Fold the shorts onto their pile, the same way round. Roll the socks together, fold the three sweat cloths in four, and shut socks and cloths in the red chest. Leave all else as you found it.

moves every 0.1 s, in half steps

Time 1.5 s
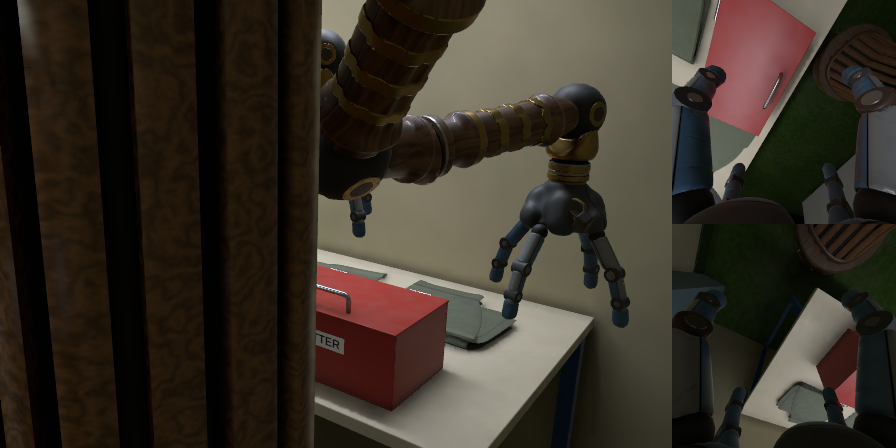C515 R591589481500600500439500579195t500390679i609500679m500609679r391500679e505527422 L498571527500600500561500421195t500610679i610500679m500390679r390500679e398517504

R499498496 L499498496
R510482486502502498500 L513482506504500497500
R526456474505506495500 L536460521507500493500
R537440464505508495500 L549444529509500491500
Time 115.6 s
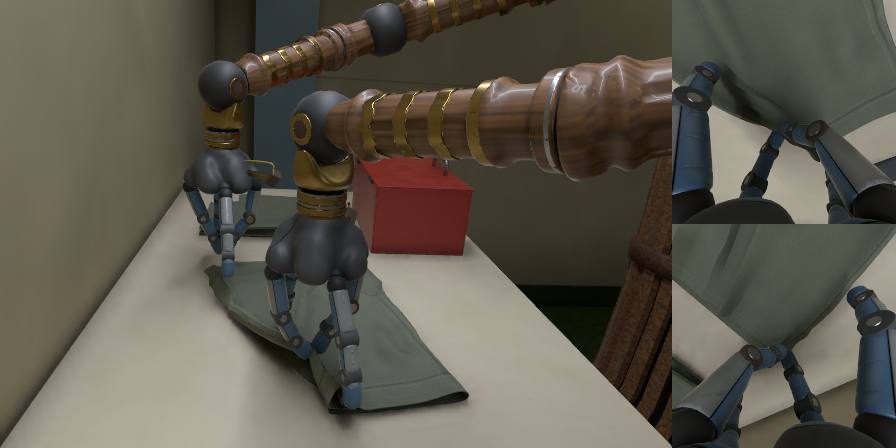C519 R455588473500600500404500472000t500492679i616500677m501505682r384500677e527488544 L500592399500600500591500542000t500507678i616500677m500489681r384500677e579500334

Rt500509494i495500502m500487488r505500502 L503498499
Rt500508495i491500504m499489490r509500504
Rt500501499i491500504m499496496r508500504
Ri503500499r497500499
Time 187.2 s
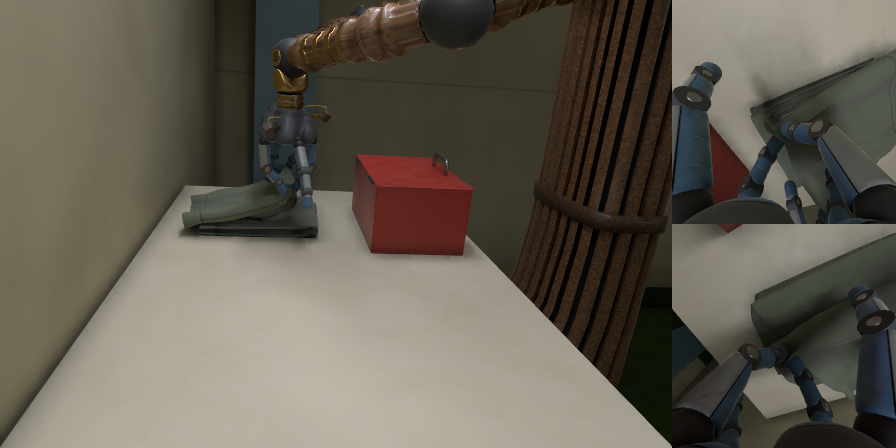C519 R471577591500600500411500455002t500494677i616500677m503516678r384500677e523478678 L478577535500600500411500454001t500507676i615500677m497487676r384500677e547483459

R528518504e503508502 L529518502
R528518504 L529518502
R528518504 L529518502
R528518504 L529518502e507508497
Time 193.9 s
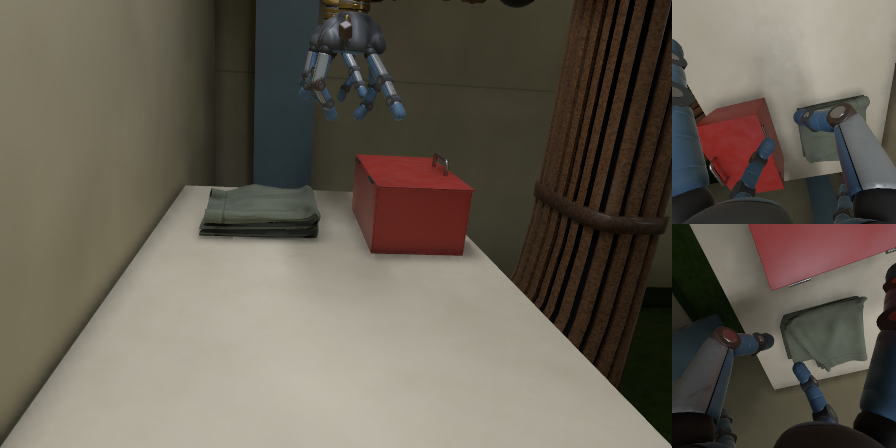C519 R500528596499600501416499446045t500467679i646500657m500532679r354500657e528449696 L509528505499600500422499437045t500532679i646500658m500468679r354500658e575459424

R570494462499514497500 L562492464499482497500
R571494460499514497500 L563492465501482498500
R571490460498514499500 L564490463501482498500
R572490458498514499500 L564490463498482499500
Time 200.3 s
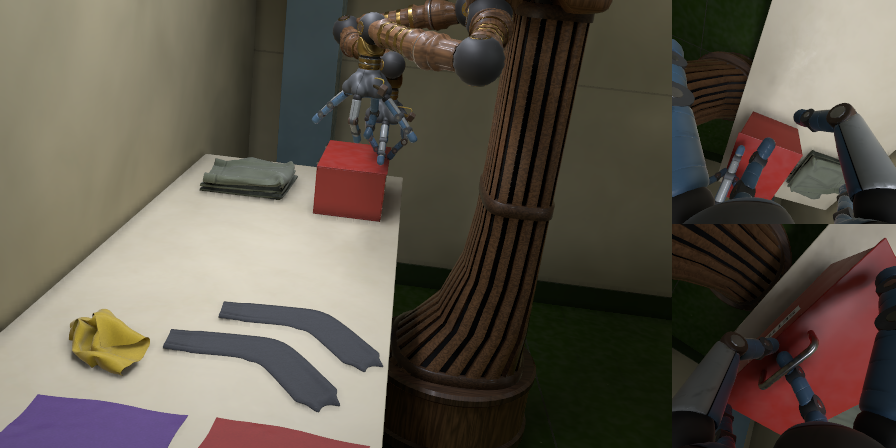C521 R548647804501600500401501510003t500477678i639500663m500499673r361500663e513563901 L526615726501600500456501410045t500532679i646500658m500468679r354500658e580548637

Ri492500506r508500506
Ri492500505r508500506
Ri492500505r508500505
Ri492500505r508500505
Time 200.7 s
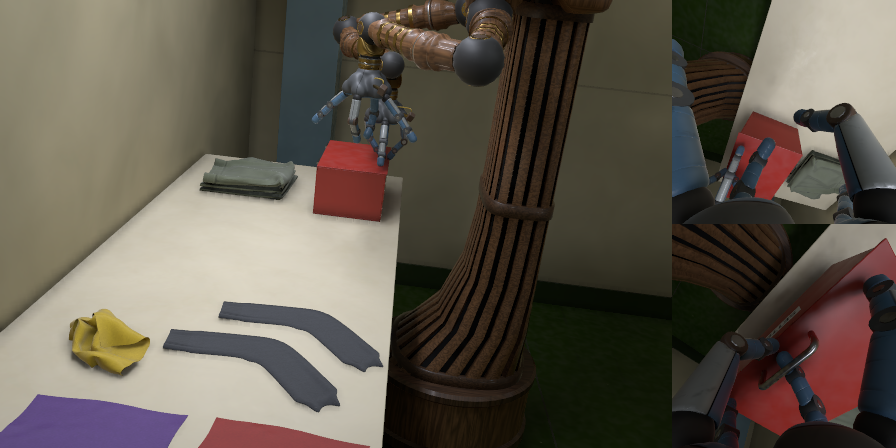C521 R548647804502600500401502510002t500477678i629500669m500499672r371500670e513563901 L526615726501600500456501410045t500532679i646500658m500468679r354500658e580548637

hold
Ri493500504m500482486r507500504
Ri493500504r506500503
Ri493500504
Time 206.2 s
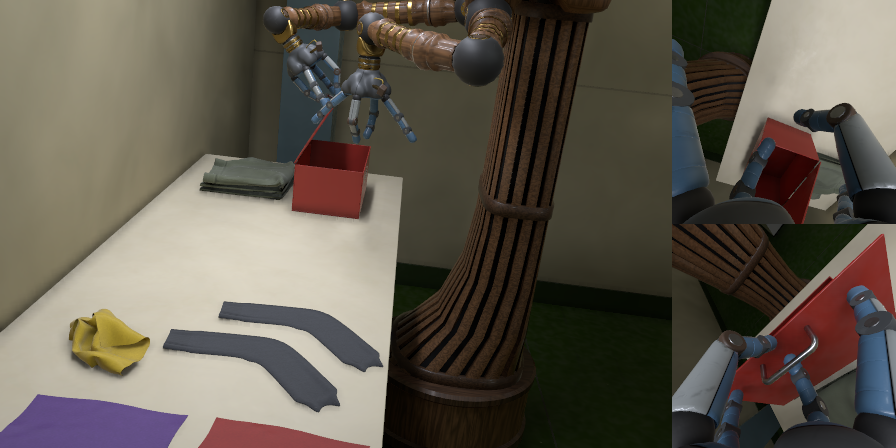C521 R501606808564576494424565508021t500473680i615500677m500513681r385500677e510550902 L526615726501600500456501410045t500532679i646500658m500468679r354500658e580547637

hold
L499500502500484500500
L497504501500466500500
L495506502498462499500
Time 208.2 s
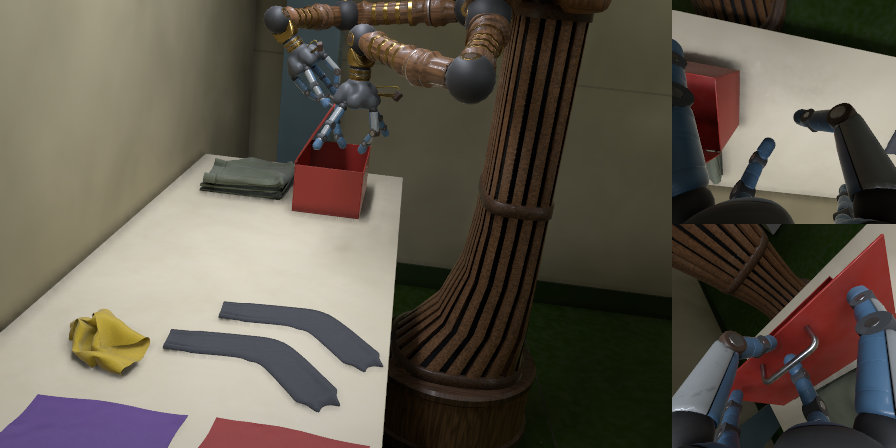C521 R501606808564577494424564508021t500473680i615500677m500513681r385500677e510549902 L520623726500600500578500437045t500532679i646500658m500468679r354500658e578558640

L494506517500464500500
L492508521500464500500
L492508521500464500500
L493508519500464500500
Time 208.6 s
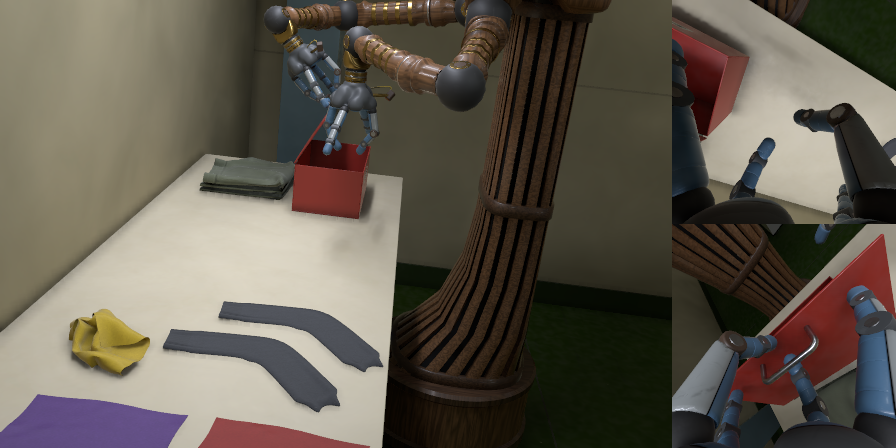C521 R501606808564576494424564508021t500473680i615500677m500513681r385500677e510550902 L517625730501600500592499462045t500532679i646500658m500468679r354500658e574563642

L493508519500464500500
L492508521500464500500
L492508521499466502500e477518515
L496506522499478502500e472500511
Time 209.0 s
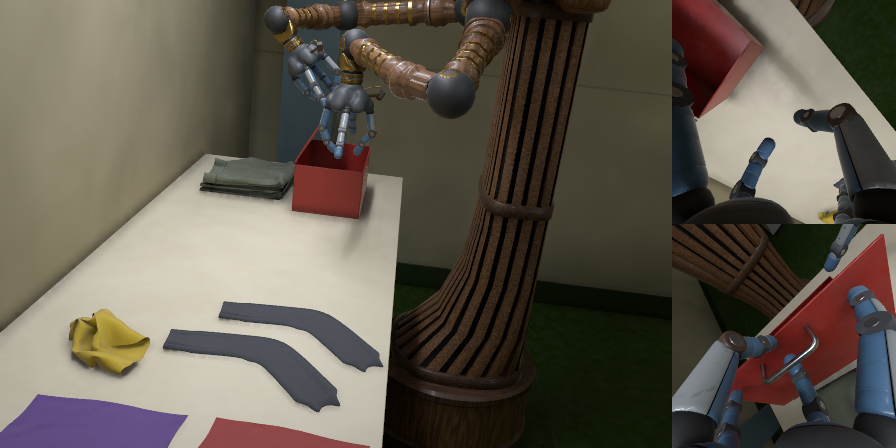C521 R501606808564577494424564508021t500473680i615500677m500513681r385500677e510549902 L515627734500600500599500488045t500532679i646500658m500468679r354500658e570568645

L499502525500492500500e467486507
L498498527500498500500e463480507
L496498526500498500500e465482508
L496500526500498500500e468492511
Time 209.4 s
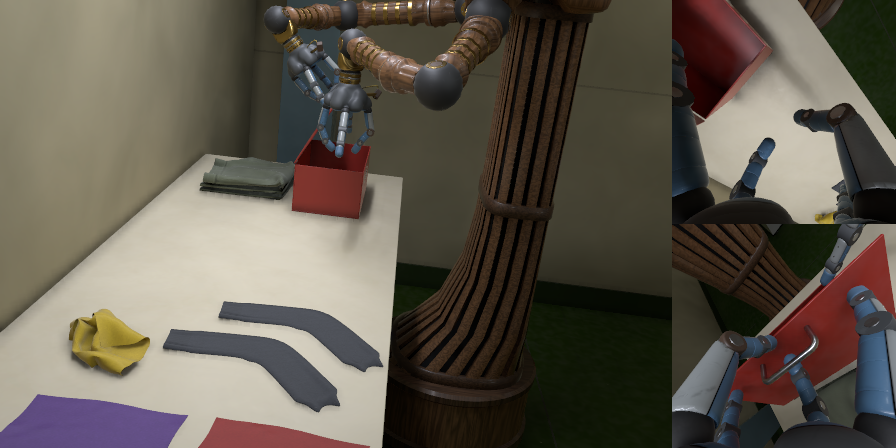C521 R501606808564576494424564508021t500473680i615500677m500513681r385500677e510549902 L514627739501600500600499491045t500532679i646500658m500468679r354500658e562564647

L497500525500498500500e472502513
L492498516502498501500e481504510
L486498508
L484498502
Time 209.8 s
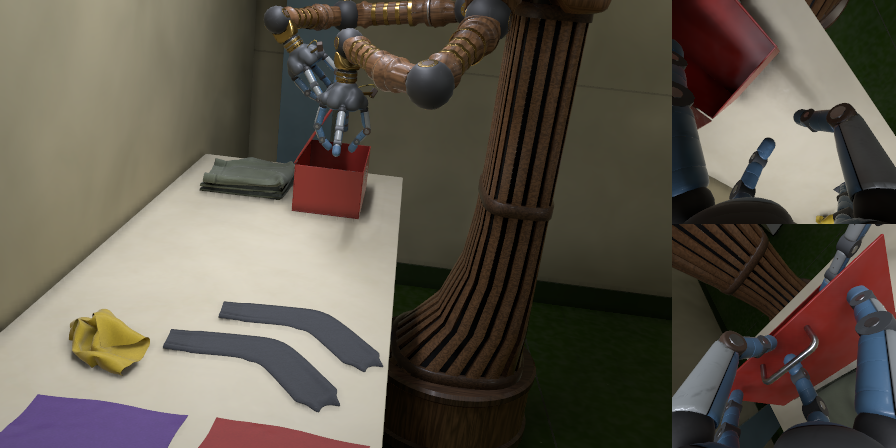C521 R501606808564576494424564508021t500473680i615500677m500513681r385500677e510550902 L511627742501600500600500492045t500532679i646500658m500468679r354500658e558564649

L483498504
L483498504
L486498503
L492498503
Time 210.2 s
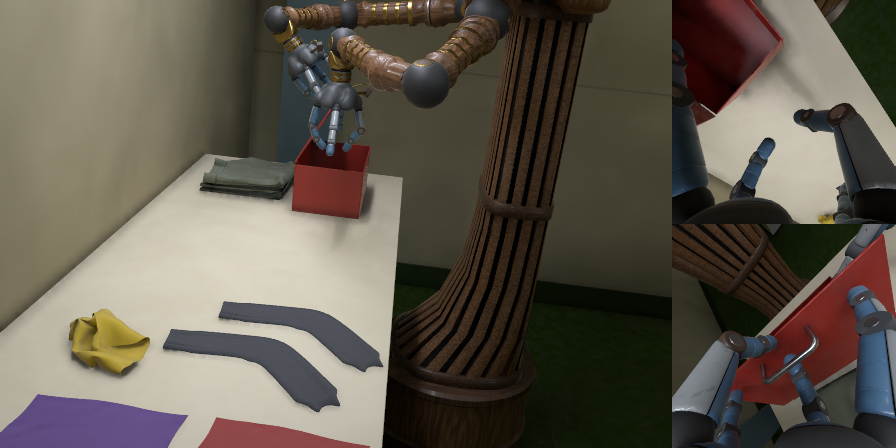C521 R501606808564576494424564508021t500473680i615500677m500513681r385500677e510550902 L507627742501600500600499492045t500532679i646500658m500468679r354500658e556564650

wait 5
L501498503
hold
hold
L503498503
hold
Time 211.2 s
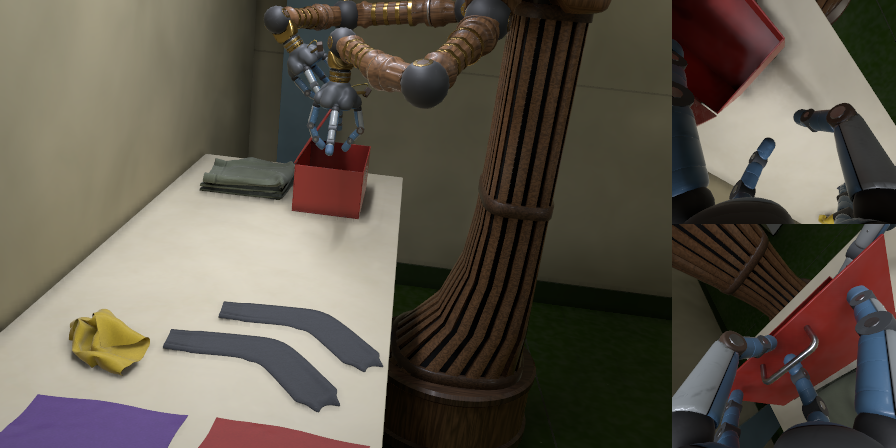C521 R501606808564576494424564508021t500473680i615500677m500513681r385500677e510550902 L507627742500600500600500492045t500532679i646500658m500468679r354500658e555564650

Rt500514494m500466476
R497492503t500505498m500487493
Rt500499500m500501500
hold
Rt500497500m500501499
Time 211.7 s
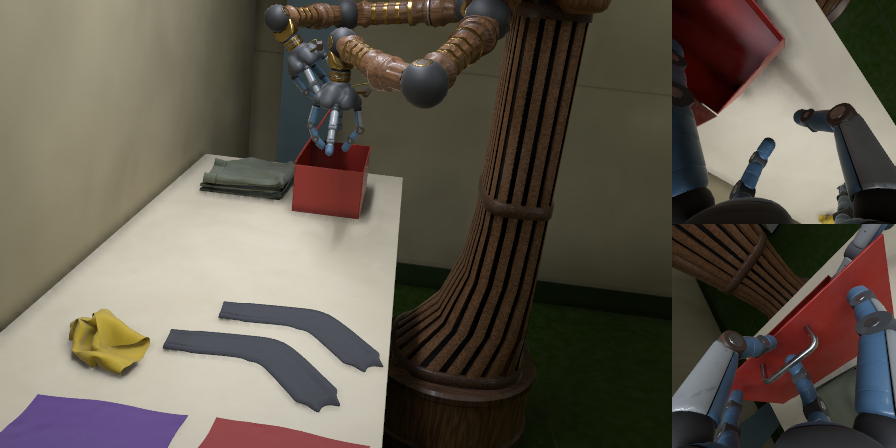C521 R500605809563578494423563508025t500472680i615500677m500517682r385500677e510549902 L507627742500600500600500492045t500532679i646500658m500468679r354500658e555564650

R501496503t500497500m500500499
Rt500495500i507500496m500505498r493500497
Rt500492499i517500491m500518499r481500490
Rt500488499i521500488m500525498r480500489
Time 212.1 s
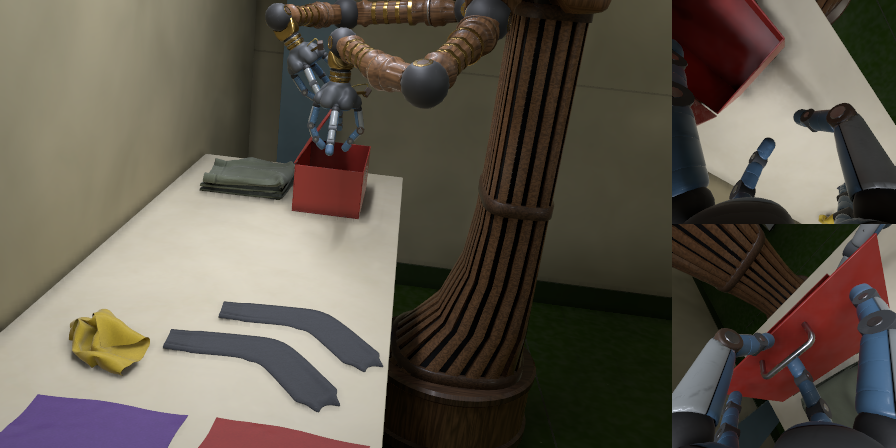C521 R500605809561579494422562508036t500467680i622500674m500522681r378500674e510548903 L507627742500600500600500492045t500532679i646500658m500468679r354500658e555564650

Rt500485499i516500490m500523497r481500488
Rt500485499i513500490m500515498r486500489
Rt500492499i510500491m500506499r490500492
Rt500498500i508500493r493500494
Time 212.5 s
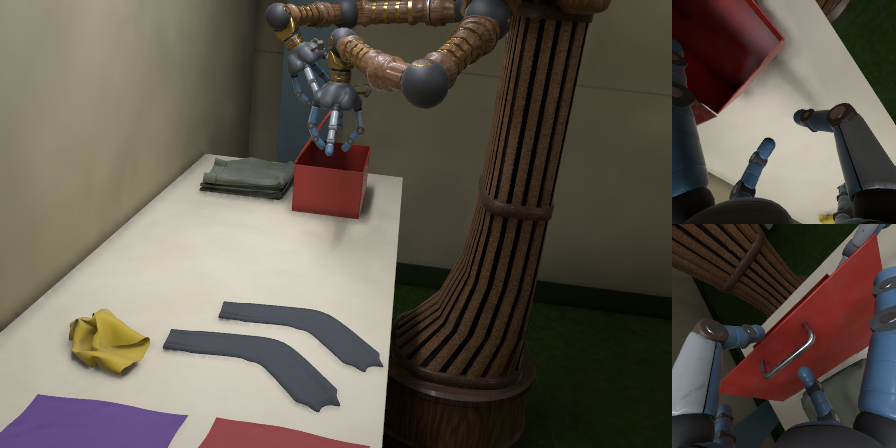C521 R500605809561579494422562508075t500450679i641500662m500545678r358500661e510548903 L507627742500600500600500491045t500532679i646500658m500468679r354500658e555564650

Rt500503500i505500496
R501498503t500504500
R501496503t500504500
Rt500503500
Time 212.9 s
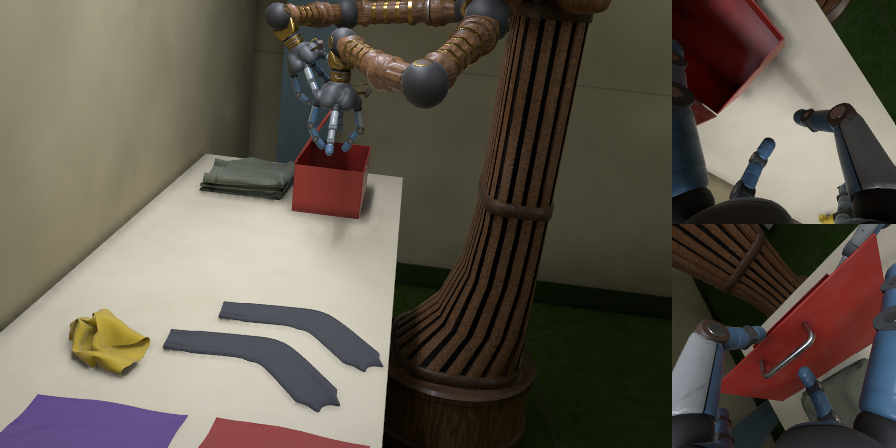C521 R500605809561579494422562508072t500453679i646500658m500545678r355500658e510548903 L507627742500600500600500491045t500532679i646500658m500468679r354500658e555564650

hold
R501498503
R501496503
hold
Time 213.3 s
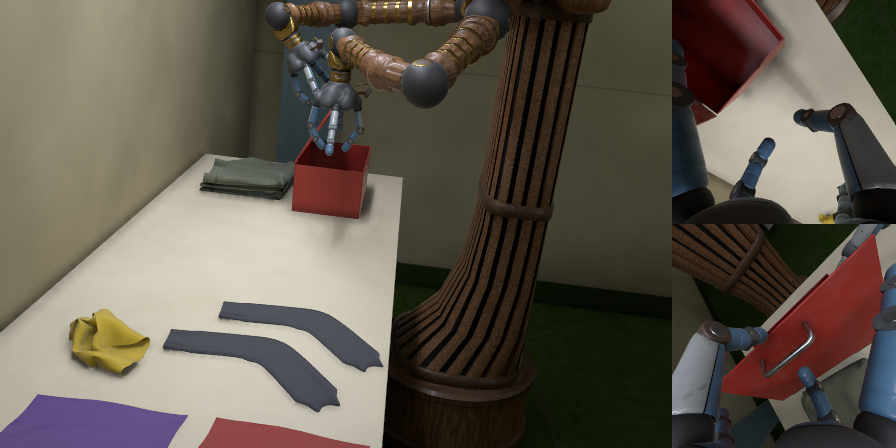C521 R500604809561579494422562508070t500455679i646500658m500545678r355500658e510548903 L507627742500600500600500491045t500532679i646500658m500468679r354500658e555564650

hold
hold
Li501499499
hold
R502498505
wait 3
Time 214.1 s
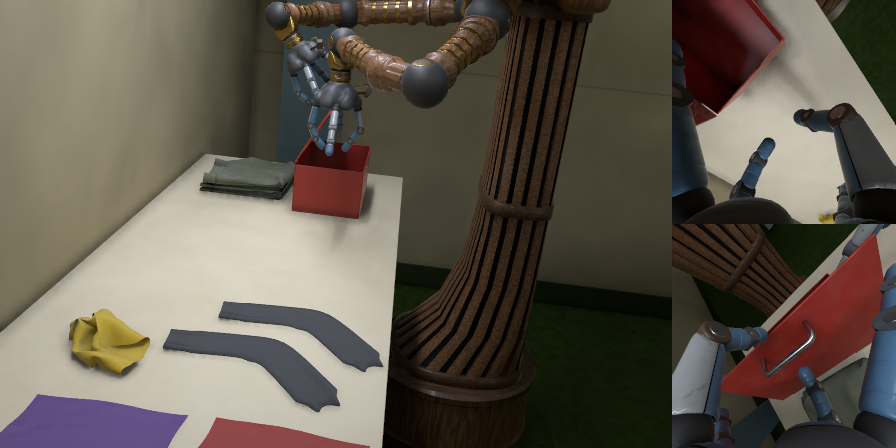C521 R500604809561579494422562508070t500455679i646500658m500545678r355500658e510548903 L507627742500600500600500491045t500532679i646500657m500468679r354500658e555564650

R490484503
R479468505e492462488
R474462505e490440487 Li500501500
R474464505e492456486
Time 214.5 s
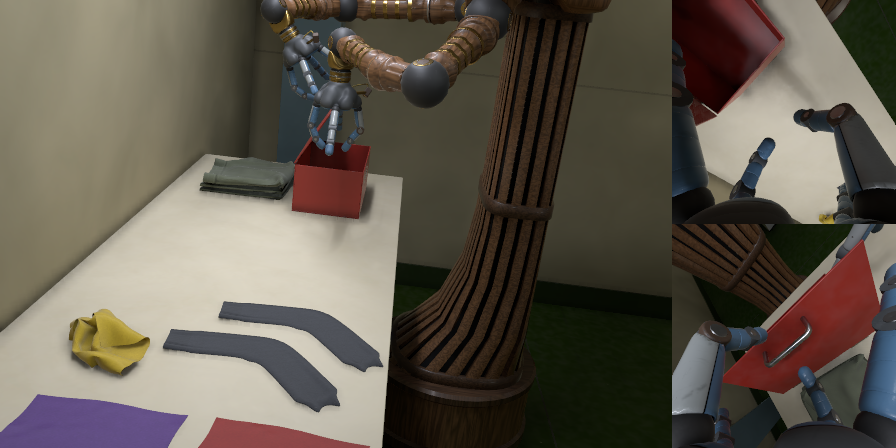C521 R495599809561579494422562508070t500455679i646500658m500545678r355500658e509540902 L507627742500600500600500491045t500532679i646500657m500468679r354500658e555564650

R474464505e495476485
R478464507499498502500e496476488
R487468516495490509500e497458501
R495470530491480518500e505446519 Li500499500
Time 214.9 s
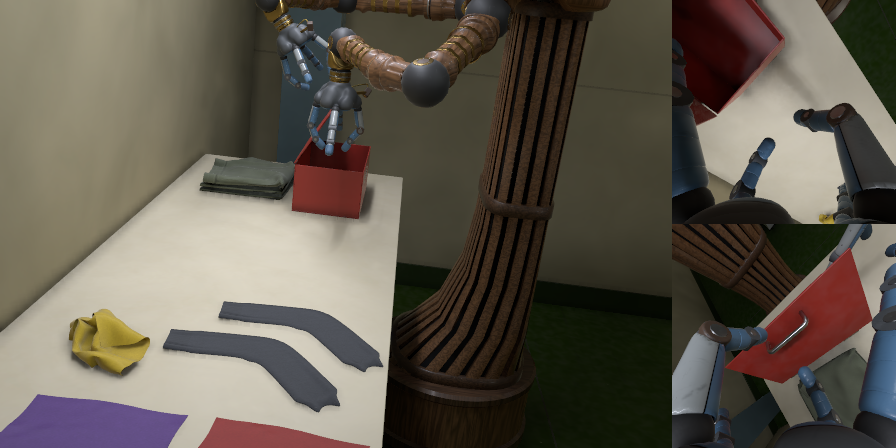C521 R490592811559580495420560504070t500455679i646500658m500545678r355500658e508533901 L507627742500600500600500491045t500532679i646501657m500468679r354500658e555564650

R499468536489476522500e512450530
R499466536489474522500
R499470536489474522500
R497472535491476522500
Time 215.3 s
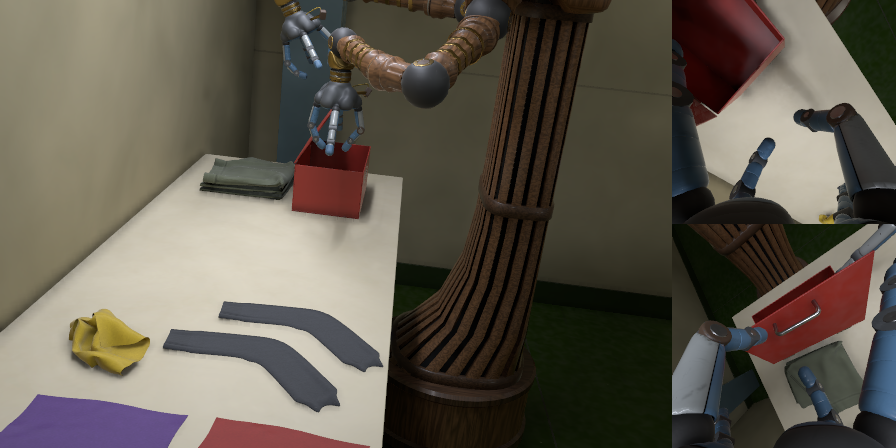C521 R489585819546589498412545483070t500455679i646500658m500545678r355500658e512524909 L507627742500600501600500491045t500532679i646500657m500468679r354500658e555564650

R499470536491476522500
R499470536490474520500
R499470536490474520500
R501474537490474520500e524482539
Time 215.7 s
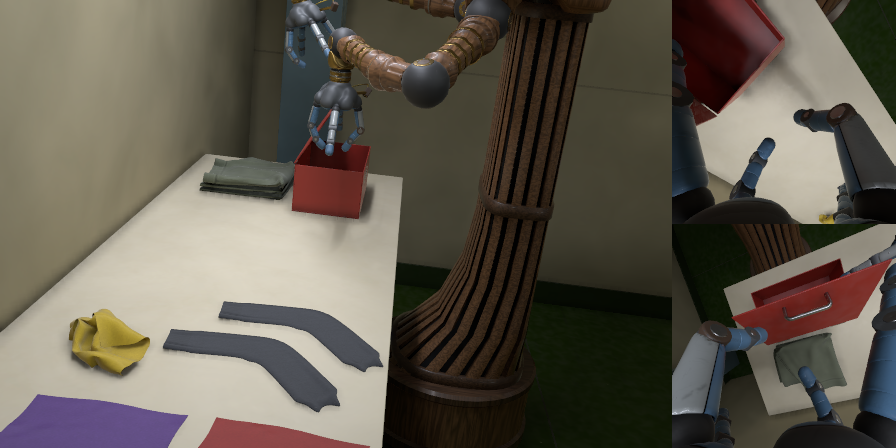C521 R487579826531595498411528463070t500455679i646500658m500545678r355500658e517520918 L507627742500600501600500491045t500532679i646500657m500468679r354500658e555564650

R507488543492472514500
R514504548495468509500
R517512550497466507500
R517512551497466507500
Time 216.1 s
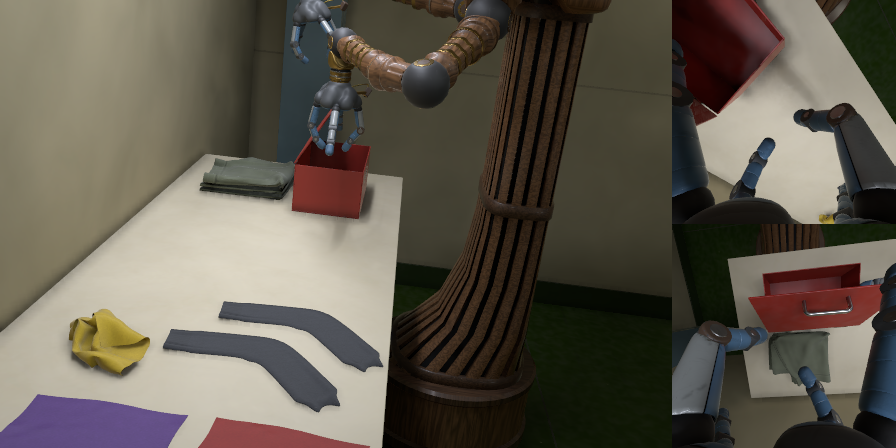C521 R489579836522598500421518441070t500455679i646500658m500545678r355500658e522520928 L507627742500600501600500491045t500532679i646500657m500468679r354500658e555564650

R519510550495466507500e526508538
R519510550496464505500e529490537
R517510550497466507500e534476539
R517512550497466507500e534488539
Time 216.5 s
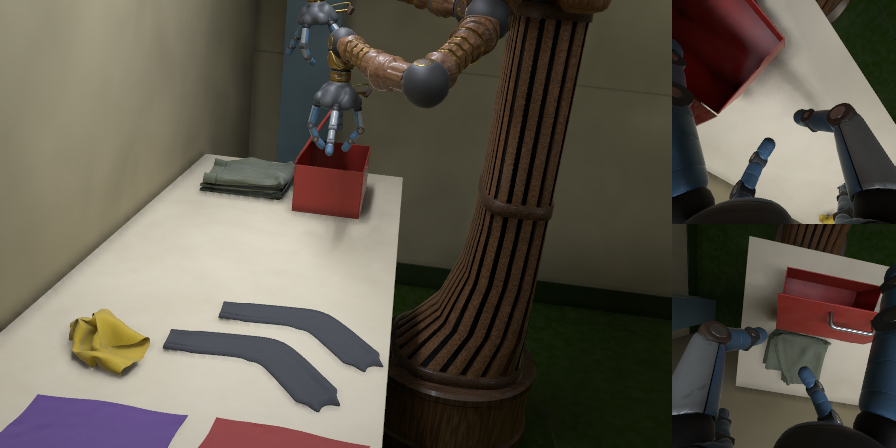C521 R492582847517599502439512422070t500455679i646500658m500545678r355500658e530519937 L507627742500600501600500491045t500532679i646500657m500468679r354500658e556564650

R518510552498466506500e532508538
R517510551498466506500e535516542
R517512551495466507500e538520540
R517512550495466507500e542518542
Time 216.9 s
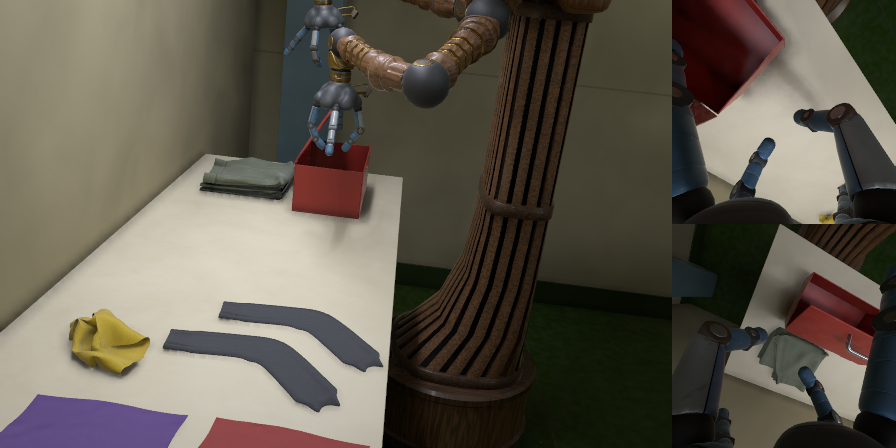C521 R495585858511599503462507408070t500455679i646500658m500545678r355500658e538521947 L507627742500600501600500491045t500532679i646500657m500468679r354500658e556564650

R519512550497466507500
R518510552497466507500
R517510550497466507500
R517512550498466506500
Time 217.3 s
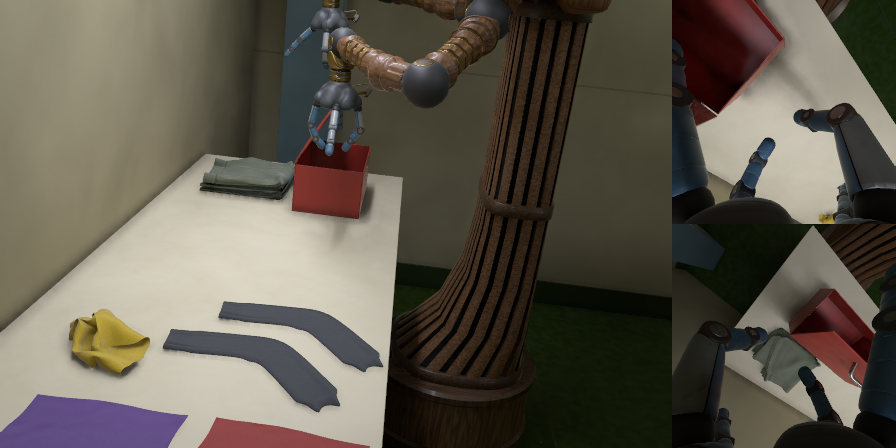C521 R498588869504600502488502401070t500455679i646500658m500545678r355500658e549526957 L507627742500600500600500491045t500532679i646500657m500468679r354500658e555565650

R517512551498468506500
R516510547495470507500e554516534
R511506528498482506500e531506519
R507500509499494502500e506506502
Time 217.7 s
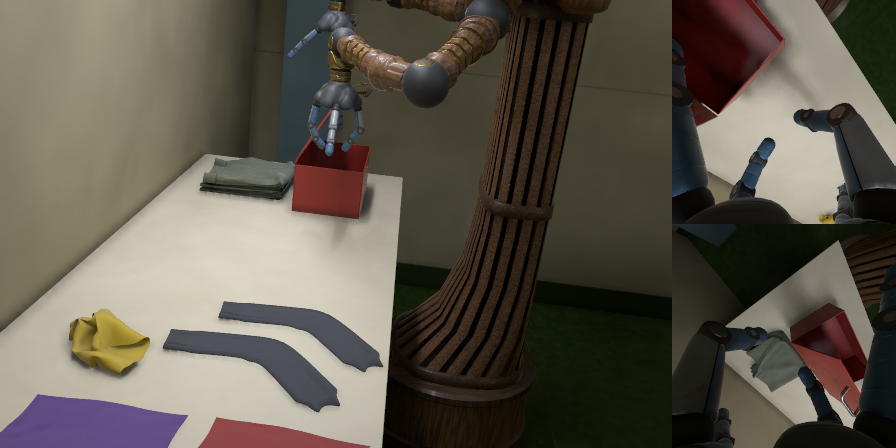C521 R501590878500600500509500400070t500455679i646500658m500545678r355500658e560530964 L507627743500600500600500491045t500532679i646500657m500468679r354500658e555565650

Re497502497
Le492500503
Li500499501
hold
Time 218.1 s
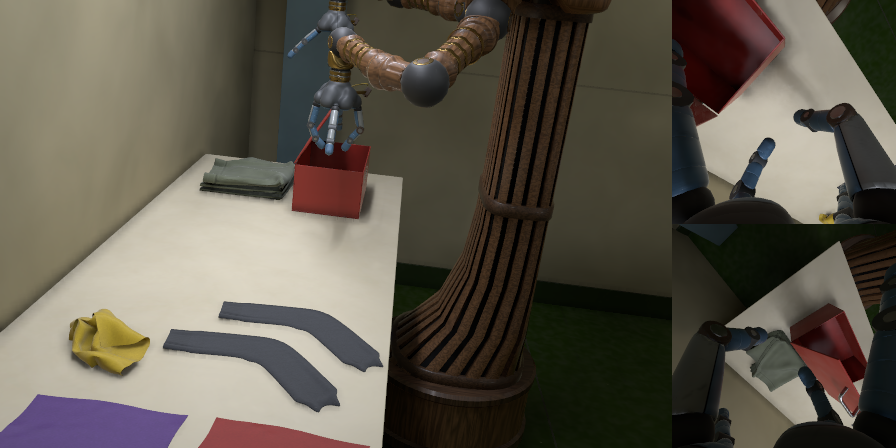C521 R501590878500600500509500400070t500455679i646500658m500545678r355500658e560529964 L507627743500600500600500491045t500532679i646500657m500468679r354500658e555564650

hold
Li499500501
L496498500i498500502
L485498501
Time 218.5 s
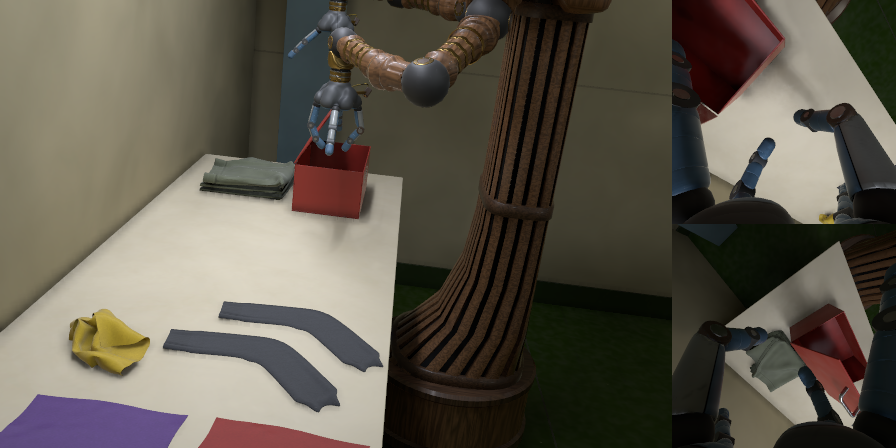C521 R501590878500600500509500400070t500455679i646500658m500545678r355500658e560529964 L507627743500600500600500491045t500532679i645500659m500468679r354500658e555564650

L478498502
L475498503i499500501
L475498503
L475498503
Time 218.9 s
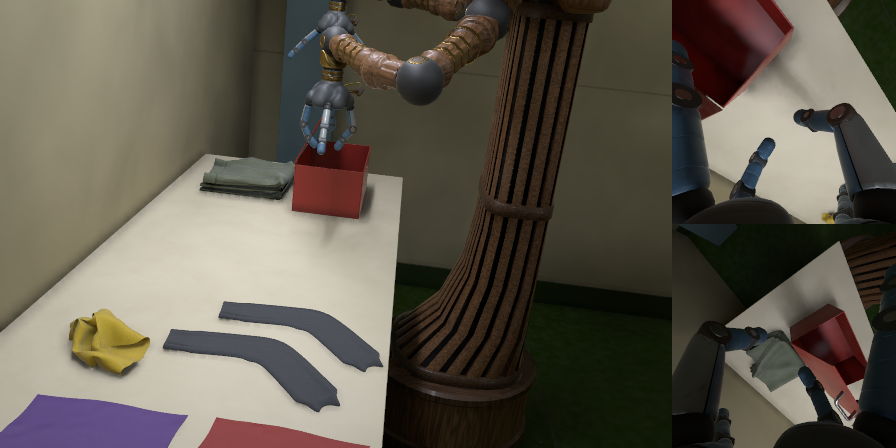C521 R501590878500600500509500400070t500455679i646500658m500545678r355500658e560529964 L501627743500600500600500491045t500532679i643500660m500468679r354500658e552564652

L477496504
L477496504i500500499
L475498503i501500499
L476498501i502500498
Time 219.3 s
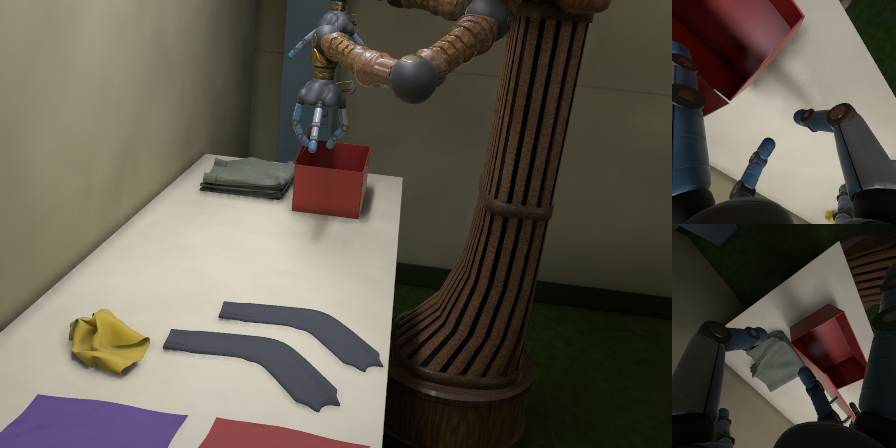C521 R501590878500600500509500400070t500455679i646500658m500545678r355500658e560529964 L495627744500600501600500491045t500532679i641500662m500468679r354500658e548563654

L476498501i507500494
L476498501
L475498503i507500493
L475496503i506500494
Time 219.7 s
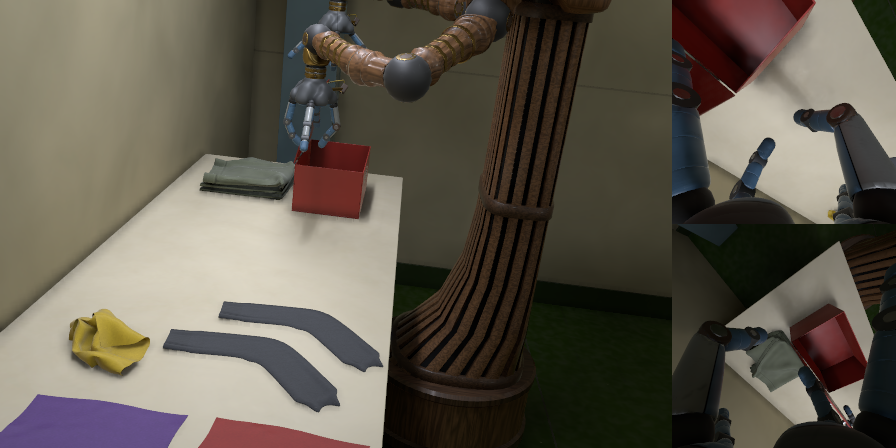C521 R501590878500600500509500400070t500455679i646500658m500545678r355500658e560529964 L489627744501600501600500491045t500532679i646500658m500468679r354500658e545563656

L478496502i506500494e478488513
L478498502i507500493
L476498501i505500494
L476498501i505500494
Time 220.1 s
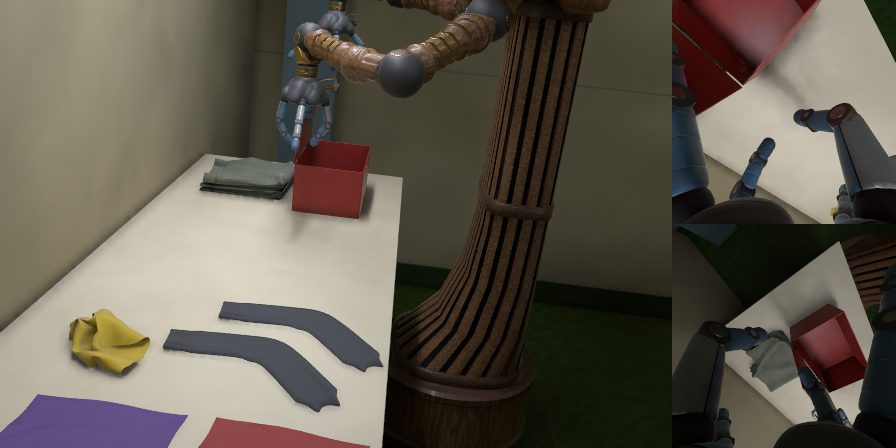C521 R501590878500600500509500400070t500455679i646500658m500545678r355500658e560529964 L484626745501600500600500492045t500532679i650500654m500468679r354500658e541562658

L482498502i500500499
Li498500501
Li498500502
hold
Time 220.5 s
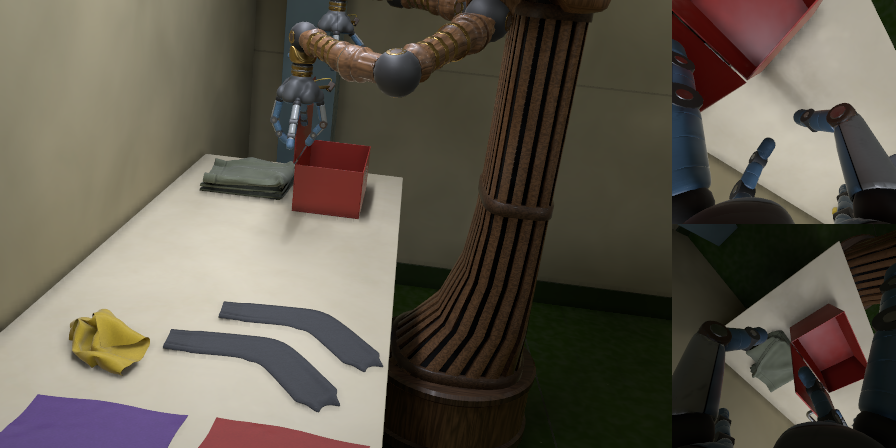C521 R501590878500600500509500400070t500455679i646500658m500545678r355500658e560529964 L481626745501600500600499492045t500532679i644500660m500468679r354500658e540561659

hold
Li504500497
hold
L503498499i502500498
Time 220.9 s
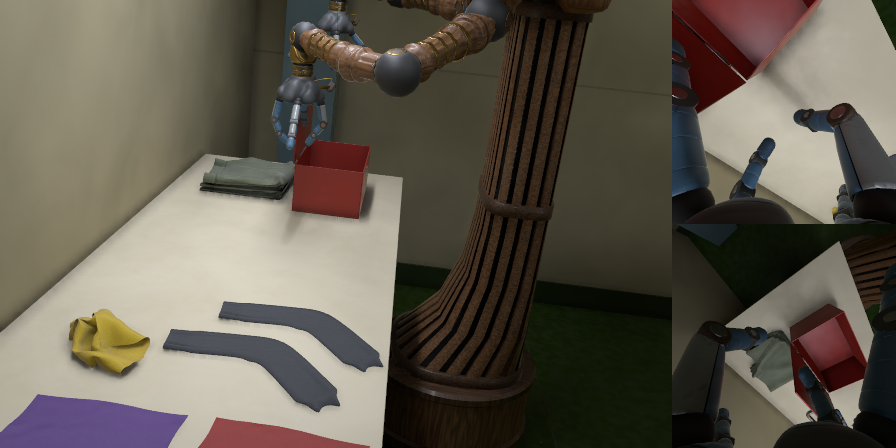C521 R501590878500600500509500400070t500455679i646500658m500545678r355500658e560529964 L481626745500600500600500492045t500532679i645500658m500468679r354500658e540561659

hold
hold
hold
L494498500
L487500501
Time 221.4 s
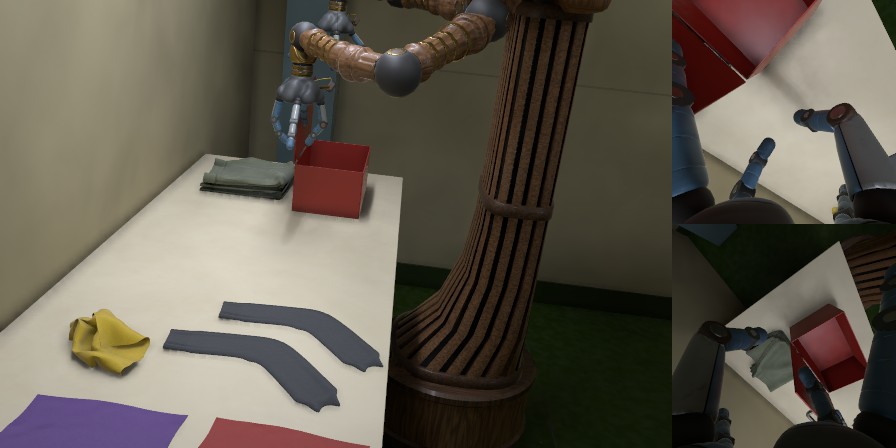C521 R501590878500600500509500400070t500455679i646500658m500545678r355500658e560529964 L480626745500600500600500492045t500532679i646500657m500468679r354500658e540561659

L484500502
L484498502
L485498501
L487498501
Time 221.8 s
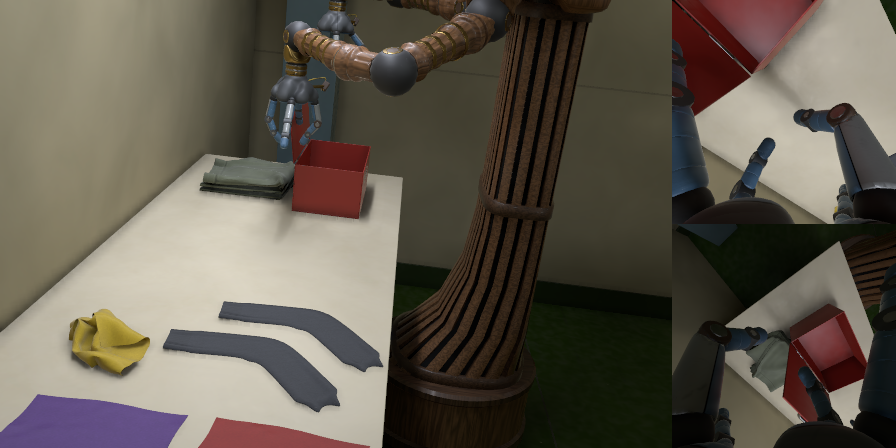C521 R501590878500600500509500400070t500455679i646500658m500545678r355500658e560529964 L476626745501600500600499492045t500532679i646500657m500468679r354500658e538561660

hold
L500498500
hold
hold
L519496490
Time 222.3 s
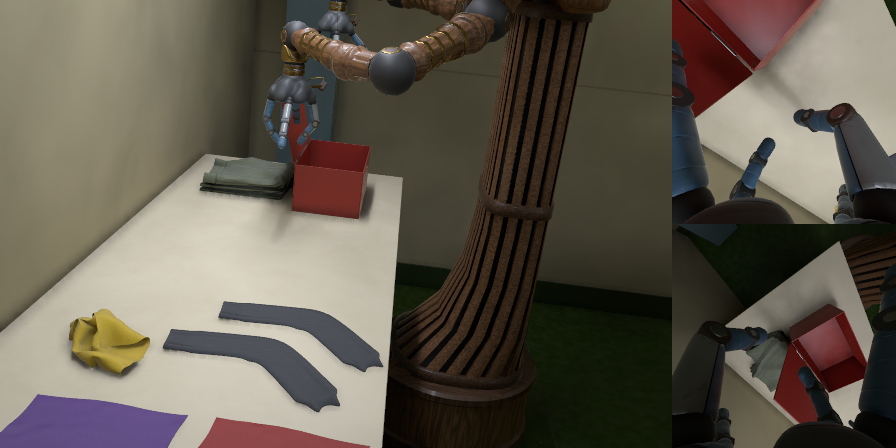C521 R501590878500600500509500400070t500455679i646500658m500545678r355500658e560529964 L475626745500600500600500492045t500532679i646500657m500468679r354500658e537561661

L533494481
L538492478e525494480
L538492474
L534482457
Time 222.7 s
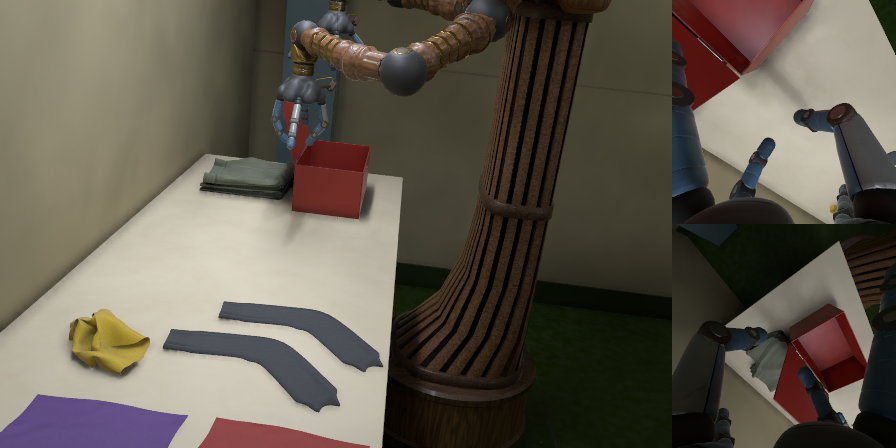C521 R501590878500600500509500400070t500455679i646500658m500545678r355500658e560529964 L483625740500600500600500492045t500532679i646500657m500468679r354500658e544560655

L531474441
L530470434
L530468434e551476468
L530468434e553472469
